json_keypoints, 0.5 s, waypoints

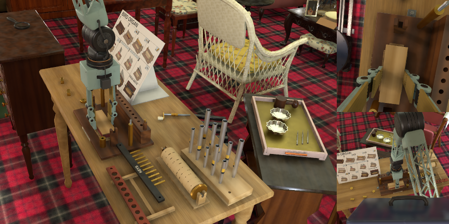R 676 39 831, 0 -1 -100, 100 -1 0, 53. Camera 295 -1013 1648, 44 69 -57, 86 -50 7
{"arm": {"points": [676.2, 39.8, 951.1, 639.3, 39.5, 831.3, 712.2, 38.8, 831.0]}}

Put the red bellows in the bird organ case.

{"arm": {"points": [676.3, 39.8, 951.2, 632.7, 39.6, 831.3, 718.9, 38.7, 831.0]}}
